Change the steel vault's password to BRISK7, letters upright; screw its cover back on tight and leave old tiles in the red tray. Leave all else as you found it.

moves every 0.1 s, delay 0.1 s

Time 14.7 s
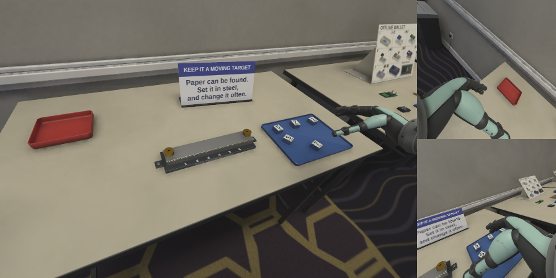C544 R582559331430556544553498585080t513490603i520589604m505590605e632578239 L403538281561532572567430474080t513510603i520411604m506411605e372542181 E486527

L534492510507511453500e496528509
L532483510506510448500e497531512
L526474511505509444500e497532515
L517469515502508440500e498531521
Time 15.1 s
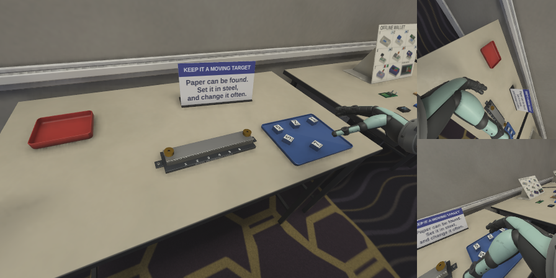C545 R582559331430556544553498585080t513490603i520589604m505590605e632578239 L417529286573471562496408461080t513510603i520411604m506411605e371555186 E486527

L508468519498507437500e499531525
L499472525493507436500e501530532
L493481534487507436500e502528536
L493494542480507437500e504524540
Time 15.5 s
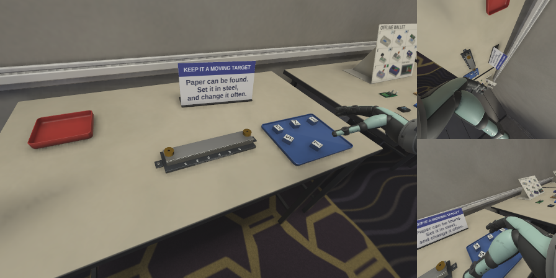C544 R582559331430556544553498585080t513490603i520589604m505590605e632578239 L417517296533428561425441471080t513510603i520411604m506411605e371567200 E486527

L497509549473507441500e506521542
L507523554467508447500e508515545
L521535554462509453500e510509546
L534544550459510459500e511503545
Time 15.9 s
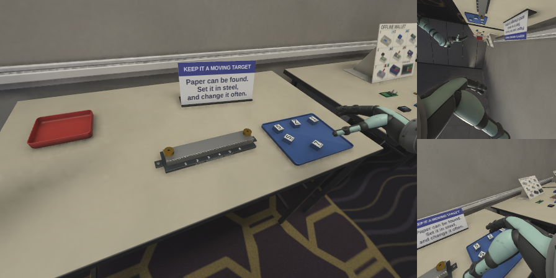C545 R582559331430556544553498585080t513490603i520589604m505590605e632578238 L417524320485455588401514491080t513510603i520411604m506411605e375574219 E486527

L545548542457511466500e512496544
L552549531456511473500e513491543
L556548519456510480500e513486540
L554544508458509485500e512482537
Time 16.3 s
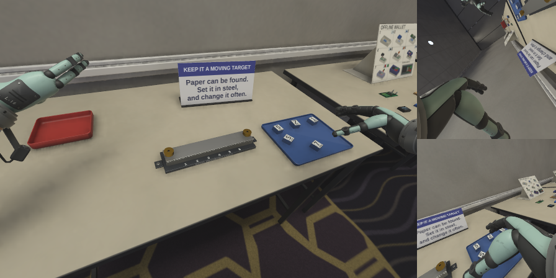C545 R582559331430556544553498585080t513490603i520589604m505590605e632578238 L437548337494523597416551482080t513510603i520411604m506411605e380573237 E486527

L550538498461508490500e512480532
L544533491464507494500
L538528486468506498500
L531523483473505500500
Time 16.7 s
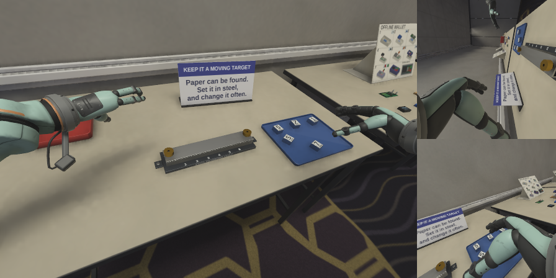C545 R582559331430556544553498585080t513490603i520589604m505590605e632578238 L459567336509572569420547462080t513510603i520411604m506411605e386565250 E486527

L523517483478504501500
L517513485482503502500
L512509488486503502500
L507505491491502501500
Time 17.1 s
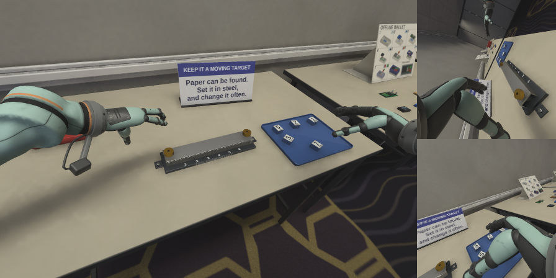C545 R582559331430556544553499585080t513490603i520589604m505590605e632578238 L469576328510591541417530454080t513510603i520411604m506411605e389560256 E486527

L503501495
L501499497499500500500
hold
hold
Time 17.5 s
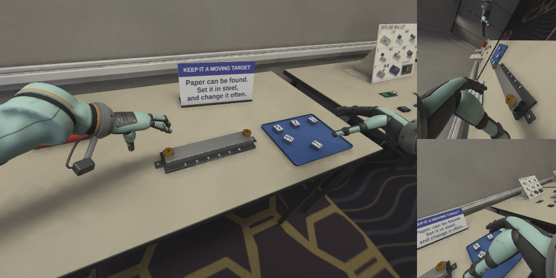C545 R582559331430556544553498585080t513490603i520589604m505590605e632578238 L470577327510592537416528453080t513510603i520411604m506411605e390559257 E486527

hold
hold
L499498499
L498497498
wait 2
R495500501501498496500t500501500i500497501m500499500 Lt500499500i500503501m500501500
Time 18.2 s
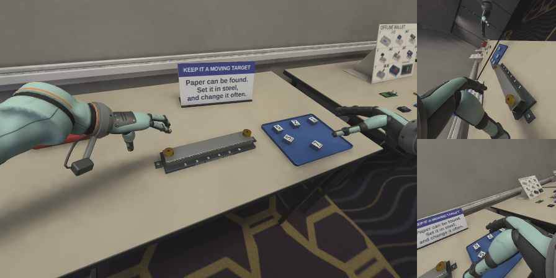C545 R582559331430556544553498585080t513490603i520589604m505590605e632578238 L470577326510592537416528453080t513510603i520411604m506411605e389559256 E486527

R490503503502496492500t500506501i500491501m500493500 Lt500494501i500509501m500507500
R486505504502494489500t500511501i500486501m500488500 Lt500489501i500514501m500512500
R484505506503492486500t500515501i500488500m500488500 Lt500485501i500512500m500512500
R482506506503491485500t500513500i500490500m500488500 Lt500487500i500510500m500512500
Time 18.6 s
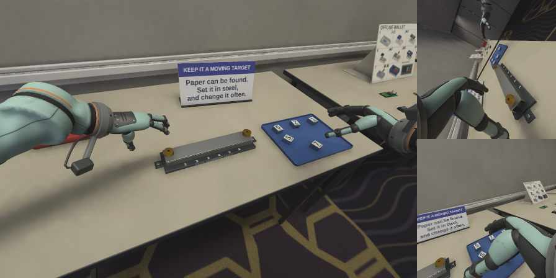C545 R577562333436565540543487589065t513500605i520576606m505579605e632575242 L470577326510592537416528453065t513500605i520424606m505421605e389559256 E486527

R482507506503492485500t500511500i500491500m500488500 Lt500488500i500509500m500512500
R482506506503492485500t500505500i500496500m500495500 Lt500495500i500504500m500505500
R481506506503491485500t500505500i500496500m500495500 Lt500495500i500504500m500505500
R481507507503491485500t500505500 Lt500495500
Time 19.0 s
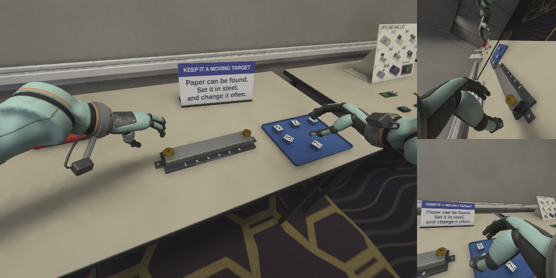C545 R569566337448578536527475593047t513510605i520568606m505570605e632570249 L470577326510592537416528453046t513490605i520431606m505431605e389559256 E486527

R481507507504492485500t501517497i500492499m500492498e497489519 Lt501484498i500507499m500507499
R481507506504492485500t500502500i500499500m500498500e496489519 Lt500497500i500502500m500502500
R481507505503491485500t500497500e496486519 Lt500503500i500499500
R482507505503491485500
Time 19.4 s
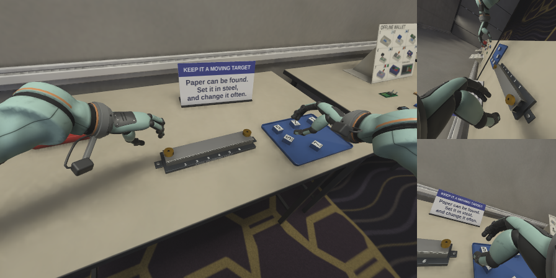C545 R562570340461585535511467594034t513518604i520564605m505565605e631564257 L470577326510592537416528453033t513482604i520436605m505435605e389559256 E486527

R482507506503491485500 Lm500499500
R481506506503491485500
R482506506503492485500
R482507506503492486500
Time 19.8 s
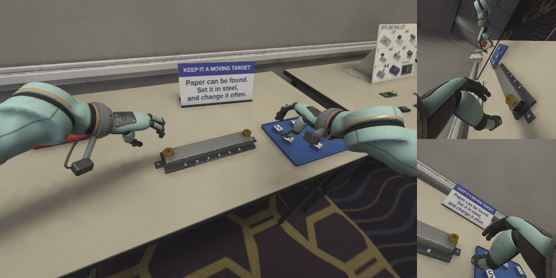C545 R554575343480592535487462592041t513513604i520566606m505566605e627559266 L470577326510592537416528453041t513488604i520433605m505434605e389559256 E486527

R483507505503492487500
R486506504503493489500
R489503503502495492500
R493501500501497495500
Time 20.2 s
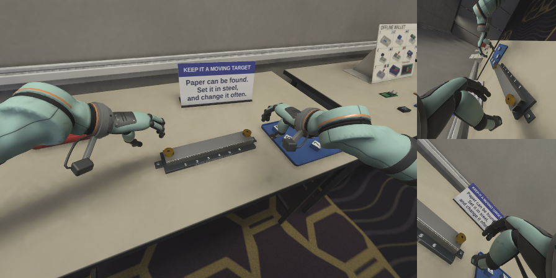C545 R549578346491593537473462588041t513512604i520566606m505566605e623561273 L470577326510592537416528453041t513488604i520433605m505434605e390559256 E486527

R497499499
hold
hold
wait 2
R500498498
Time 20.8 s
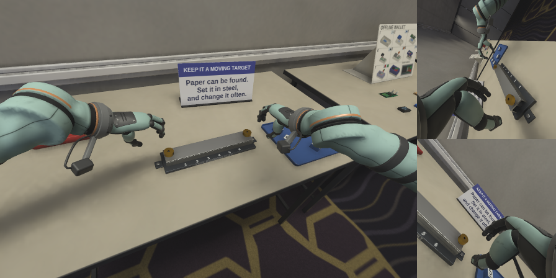C545 R547579346493593537470463588041t513512604i520566606m505566605e622562274 L470577326510592537416528453041t513488604i520433605m505434605e389559256 E486527

R500497497
hold
hold
hold
R497501503497500499500 L503501500496500501500
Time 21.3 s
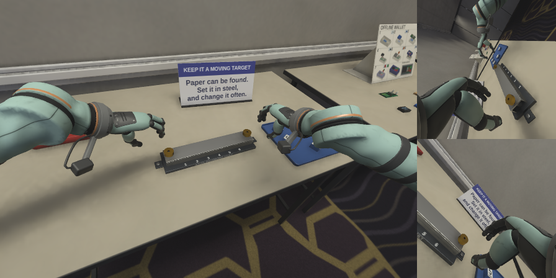C545 R547578345493593537470463588041t513512604i520566606m505566605e622561274 L470577326510592537416528453041t513488604i520433605m505434605e389559256 E486527

R494503506493500499500 L506505502493500502500
R491506510489500498500 L510508504490500503500
R489508512486500497500 L512510504487500504500
R487508513485500497500 L513511505485500504500
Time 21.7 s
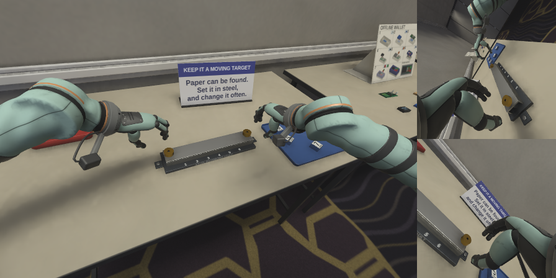C545 R545581349496597525469475592041t513512604i520566606m505566605e616562282 L473580328507597525415519450041t513488604i520433605m505434605e395556262 E486527

R487509512486500498500 L513512505485500504500
R488512511487500498500 L511514503487500504500
R491514509489500498500 L509516502489500503500
R494515504494500499500 L506516501494500501500
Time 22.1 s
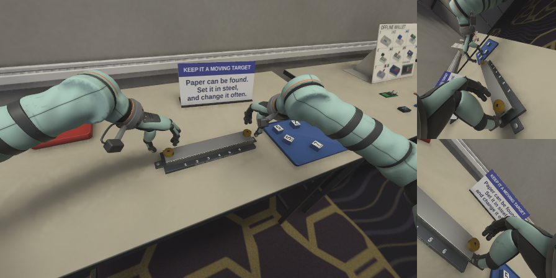C545 R539587354499600503469497595041t513512604i520566606m505566605e606563290 L478587329501600504415503448041t513488604i520433605m505434605e404555269 E486527

R498514500 L502515500
R500508499 L500508499500500500500
hold
hold
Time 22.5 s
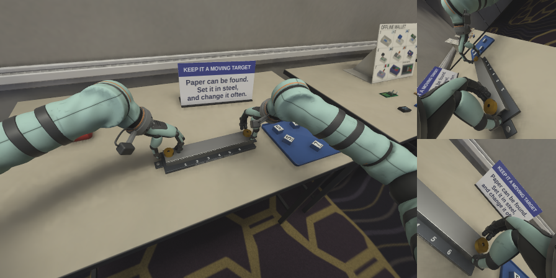C545 R539592355500600500469500595041t513512604i520566606m505566605e606565290 L480593329500600500414500448041t513488604i520433605m505434605e405557269 E486527

Rt500503500i500497500m500497500 Lt500497500i500503500m500503500
Rt500505500i500495500m500495500 Lt500495500i500505500m500505500
Ri500494500m500495500 Lt500495500m500505500
Rt500504500i500494500m500495500 Lt500495500i500505500m500505500
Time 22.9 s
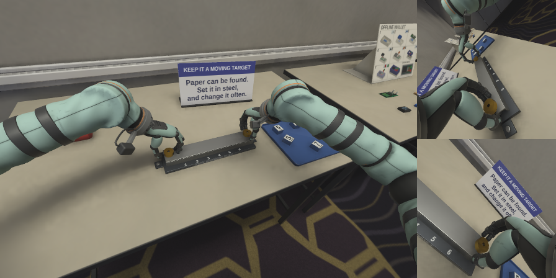C545 R539592355500600500469500595033t513516604i520562606m505562605e606565290 L480593329500600500414500448034t513484604i520437605m505438605e405557269 E486527

Rt500504500i500494500m500495500 Lt500496500i500505500m500505500
Ri500494500m500495500 Lt500496500i500505500m500505500
Rt500504500i500494500m500495500 Lt500496500i500505500m500505500
Rt500504500i500499500m500495500 Lt500496500i500505500m500501500
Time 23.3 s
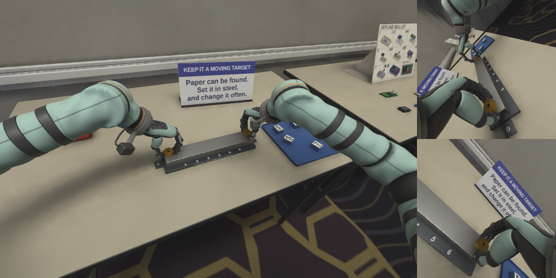C545 R539592355500600500469500595024t513520604i520556606m505557605e606565290 L480593329500600500414500448024t513480604i520443605m505442606e405557269 E486527

R499498498t500504500m500499500 Lt500496500i500506500m500499500
Rt500505499i500494499m500497499 Lt499500500i500501500m500501500
Rt501516495i499488496m500492496 Lt500490497i499506498m500507498
Rt502519494i498486496m499489495 Lt502481494i499510496m499511496
R499498499500499500500t502521493i498486495m499488495 L499499498500498500500t502480493i499511496m499511496
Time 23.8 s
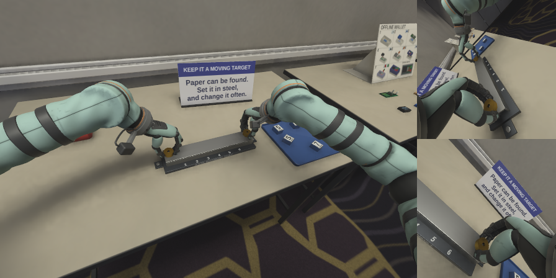C545 R539592355500600500469500595020t513522604i521555606m506555605e606565290 L480593329500600500414500448020t513477604i520445606m506443606e405557269 E486527

R500497498500490499500t502521492 L499498498500490500500t502480493i498511497m499511496
R500498498500481499500t502522492 L499498499500482500500t502479492i498512496m500512495
R500498498500478500500t501523491i497486495m500488495 L499498499500478500500t502476491i498513496m500514495
R500497498500476500500t502526490i497484494m500487494 L499498499500476500500t502474489i498515495m500515494
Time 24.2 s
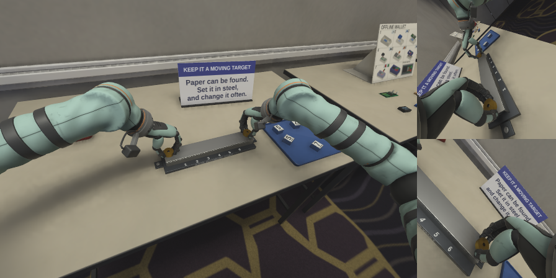C545 R539592354500600500448500585019t514523604i521554605m505555605e607566289 L480593329500600499429500430018t513476604i521446605m505444605e404555269 E486527

R500498499500469500500m500486494 L499498498500468500500t502473489
R500498499500461500500e490510506 L499498498500460501500t503473489
R500498498500457500500 L499499498500457501500
R500498498500456500500 L498498498500457500500
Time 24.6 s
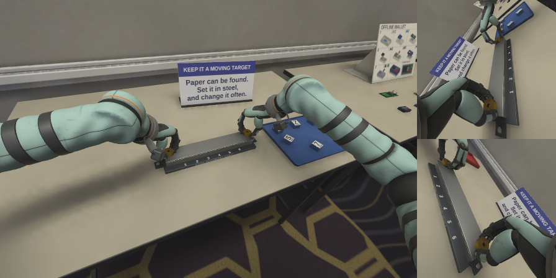C545 R539592354500600500411500545018t514523604i521554605m506555605e604568291 L480592329500600499477499403018t513475604i521446605m506444605e408548271 E486527

R500498498500456500500 L498498498500457500500
R499498498500459500500 L498498498501460501500
R499497498500475500500 L498498498501475501500
R499497498501491500500 L498498498500491501500
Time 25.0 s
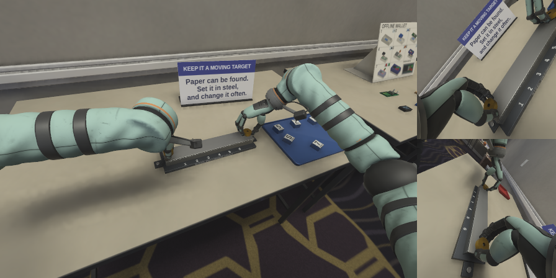C545 R538592354499600500400499492018t513523604i521554605m506555605e594567296 L479592329500600501530500405018t514476604i521446605m506444605e417542276 E486527

hold
hold
L499498498500500500500
hold
hold
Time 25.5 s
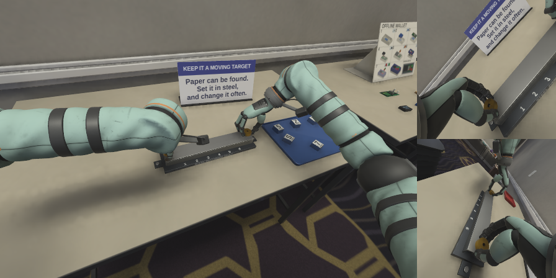C545 R538592354500600500400500491018t513523604i521553605m506555605e594567297 L480592329500600501532501405018t514476604i521446605m506444605e418541276 E486527

hold
L499498498500500500500
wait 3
Rt502525490i497486495m499487494 Lt501474489m498514494
Rt501512497i498493498m499494498 Lt500487496i498507498m499507497
Rt500499500i501500500m500500501 Lt500501500i500499500m501500500
Ri500501500m500501500 Lm501499500
Rt500499500i500502500m501502500 Lt500501500i500499500m501498500
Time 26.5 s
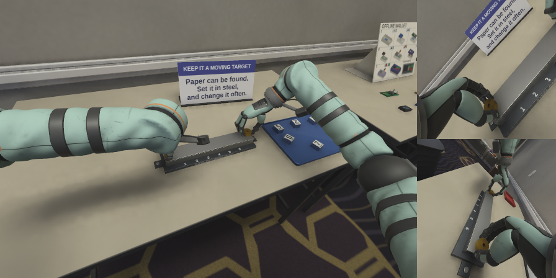C545 R539592354500600501400500491023t513520604i521556606m506557606e594567297 L480592329500600501532501405023t515478604i521444606m507442606e418541276 E486527

Rt500499500i500502500m500502499 Lt500501500i500498500m500498500
Rt500498500i500503500m500503500 Lt500503500i500497500m500497500
Rt500492500i500509500m500508500 Lt499509500i500491500m499492500
Rt500491500i499510500m500509500 Lt499510500i499490500
Rt500494500 Lt499507500i499493500
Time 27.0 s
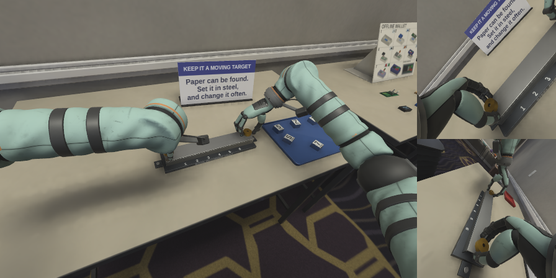C545 R539592354500600500400500491036t513514604i521563606m506563605e594567297 L480592329500600501532501405036t514485604i521436606m506435606e418541276 E486527

hold
R500498499 Lt499501500
hold
R496498498 L498498503
R490497498 L496498508499500500500
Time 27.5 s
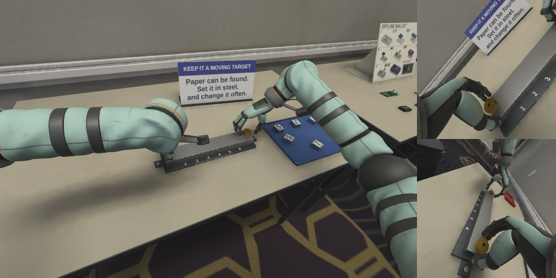C545 R538592354500600500400500491042t513512604i520567606m506567605e594567297 L479592330500600501532501405042t513488604i521433606m506434606e418541276 E486527

R487497502500501500500 L499499511
R488498509 L506499512500501500500
R486498509500501500500 L505498514
R481498503500501500500t498506500 L498498518501501500500t501495500
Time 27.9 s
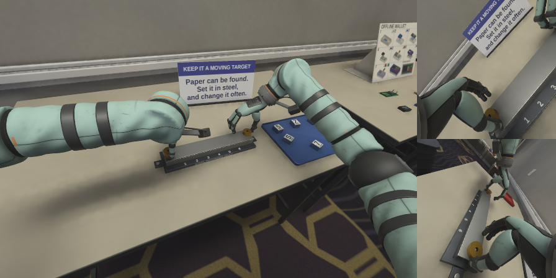C545 R533591357500600500400500492048t513506604i520567606m506567605e589566300 L481592336499600499531499405047t512493605i521433606m506433606e421543278 E486527

R479498495500501500500t499508500 L490499517501502499500t501493500
R482498487500502500500t502510500 L483499511t498491500
R492498481t505509500 L480498500501501500500t496492500
R505498479t506506500 L482497488t494496499
